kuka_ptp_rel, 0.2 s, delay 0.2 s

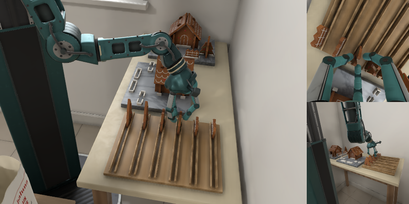R joints -68 10 84 -26 -57 -159, 306 359 62, 19 -10 -98, -66 -75 -5, 29, tips 0 -22 152, 20 12 152, -20 11 152. Torso joints 756. Base. Camera 823 -107 658, -64 45 -62, 54 84 5

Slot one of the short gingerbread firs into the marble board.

PTP_REL {A1 0.03, A2 0.10, A3 -0.43, A4 -0.08, A5 0.30, A6 0.15}
GRIP(15.3)
SET_thumb({thumb_x 0.0, thumb_y 3.0, thumb_z 0.0})
SET_index({index_x -2.0, index_y -1.2, index_z 0.0})
SET_middle({middle_x 2.1, middle_y -1.2, middle_z 0.0})
